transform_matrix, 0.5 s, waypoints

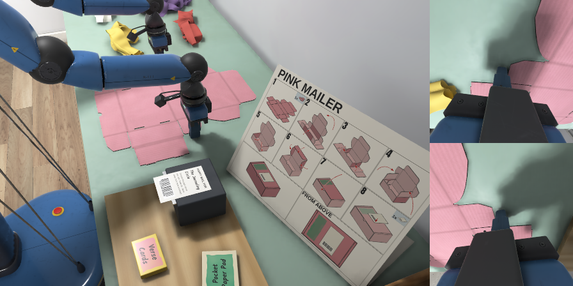R 600 -198 13, 0 6 -100, 0 -100 -6, 0. L 600 196 13, 1 -7 -100, 0 -100 7, 0. Base. Camera 380 -968 713, 25 69 -68, 94 -35 0
right matrix: 1.000 0.000 0.000 0.600 0.000 -0.998 0.064 -0.198 0.000 -0.064 -0.998 0.013; gripper: 0.000
left matrix: 1.000 -0.001 0.006 0.600 -0.001 -0.997 -0.071 0.196 0.006 0.071 -0.997 0.013; gripper: 0.000
base: 0.000 0.000 0.000

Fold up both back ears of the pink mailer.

right matrix: 1.000 0.000 0.003 0.600 0.000 -0.998 0.070 -0.188 0.003 -0.070 -0.998 0.011; gripper: 0.001
left matrix: 1.000 -0.001 0.003 0.600 -0.001 -0.997 -0.073 0.185 0.003 0.073 -0.997 0.012
